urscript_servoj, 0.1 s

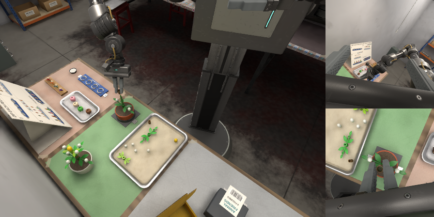R joints 58 96 -103 134 -24 -32 -86, 310 -459 204, 43 8 -90, 17 -99 0, 13. L joints 95 23 -51 144 -47 -25 -33, 325 -76 693, 14 -99 -7, -95 -16 27, 110. Torso joints 907. Camera 827 -96 865, -57 -16 -80, -28 96 0
servoj([1.0206, 1.6789, -1.8009, 2.3455, -0.4148, -0.5542, -1.4949]) # right
rq_move(224) # right
servoj([1.6580, 0.3944, -0.8963, 2.5096, -0.8219, -0.4286, -0.5762]) # left
rq_move(0) # left
set_torso([0.907])

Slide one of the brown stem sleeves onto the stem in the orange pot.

servoj([1.0088, 1.6655, -1.8181, 2.3358, -0.3815, -0.5713, -1.5159]) # right
rq_move(255) # right
